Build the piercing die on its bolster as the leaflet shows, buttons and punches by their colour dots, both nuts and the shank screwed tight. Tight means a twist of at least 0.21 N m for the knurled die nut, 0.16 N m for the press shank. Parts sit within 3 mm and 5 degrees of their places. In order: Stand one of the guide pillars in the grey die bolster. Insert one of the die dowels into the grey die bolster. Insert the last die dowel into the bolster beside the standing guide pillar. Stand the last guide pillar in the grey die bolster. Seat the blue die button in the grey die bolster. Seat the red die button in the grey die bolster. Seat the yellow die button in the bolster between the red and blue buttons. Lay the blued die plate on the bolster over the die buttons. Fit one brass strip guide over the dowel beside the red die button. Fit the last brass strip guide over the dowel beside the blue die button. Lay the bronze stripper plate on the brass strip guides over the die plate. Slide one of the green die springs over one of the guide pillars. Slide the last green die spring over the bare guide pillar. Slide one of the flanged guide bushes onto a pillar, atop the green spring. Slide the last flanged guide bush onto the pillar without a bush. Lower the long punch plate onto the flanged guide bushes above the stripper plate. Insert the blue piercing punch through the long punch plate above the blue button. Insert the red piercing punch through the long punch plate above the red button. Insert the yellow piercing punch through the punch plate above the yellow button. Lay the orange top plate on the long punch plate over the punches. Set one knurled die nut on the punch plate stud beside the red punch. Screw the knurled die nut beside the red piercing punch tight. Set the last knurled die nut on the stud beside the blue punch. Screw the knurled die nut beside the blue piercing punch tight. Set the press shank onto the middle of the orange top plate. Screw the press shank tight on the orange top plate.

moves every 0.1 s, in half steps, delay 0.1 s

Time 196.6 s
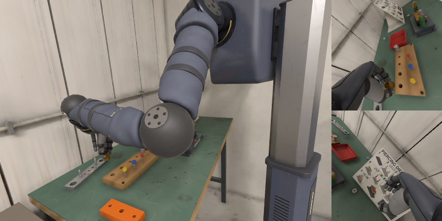C512 R550523525500600501402500521039t515520624i521574625m504574626r488575622l472576609e652471508 L436565384500600499497499400016t515470624i521439625m504440626r487445621l472443610e495523314

L586480559500526498500t500490497i499507498m501505498
L588482559500526500500
L588480559502524500500
L588480559502524498500
L587482561500526498500e484518529
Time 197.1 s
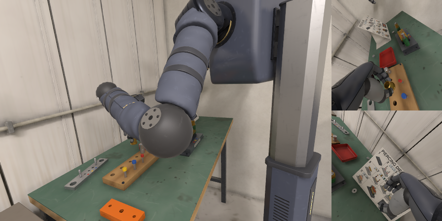C512 R550523525500600501402500521039t515520624i521574625m504574626r488575622l472576609e652471508 L459558400499600499473499404016t515470624i521439626m504439626r487445621l472443610e494523315

L587482561500526498500e487528542
L587482561500524498500e489532551
L588480559500524500500e482530556
L588480559502526500500
L586482559502526498500
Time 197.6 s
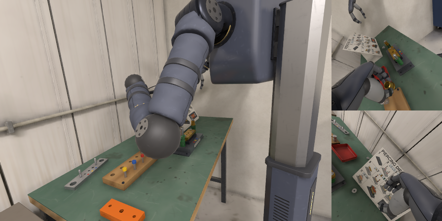C512 R550523525500600501402500521039t515520624i521574625m504574626r488575622l472576609e652471508 L485553418499600499449499414016t515470624i521439626m504439626r487445621l472443610e490530327

L586484559500524498500
L586490559500524498500
L578500555500524498500
L564516544500520500500
L547528530502514500500
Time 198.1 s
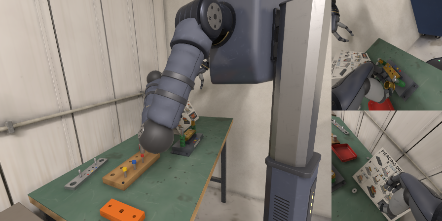C512 R550523525500600501402500521039t515520624i521574625m504574626r488575622l472576609e652471508 L508551434500600499431499428016t515470624i521439626m504439626r487445621l472443610e487538348

L525532516502510498500
L509526506500506498500
L500514500
hold
L500500500
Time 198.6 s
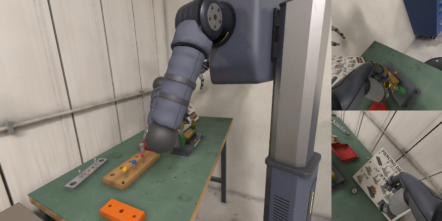C512 R550523525500600501402500521039t515520624i521574625m504574626r488575622l472576609e652471508 L512558438500600499426499433016t515470624i521439626m504439626r487445621l472443610e490540352

hold
hold
L500502502
L500504502
L500506502
L500508500
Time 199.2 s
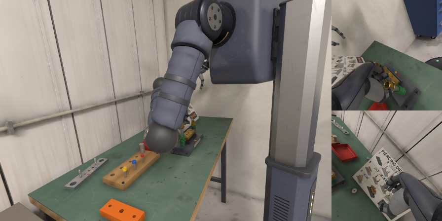C512 R550523525500600501402500521039t515520624i521574625m504574626r488575622l472576609e652471508 L512558438500600499426499432016t515470624i521439626m504439626r487445621l472443610e490540352

L500508500
L500506500
hold
hold
L500514500
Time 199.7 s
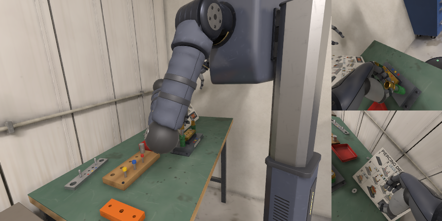C512 R550523525500600501402500521039t515520624i521574625m504574626r488575622l472576609e652471508 L512560438500600499426499432016t515470624i521439626m504439626r487445621l472443610e490540352

L500528498
L500532498
L500528500
L500520500
L500512500
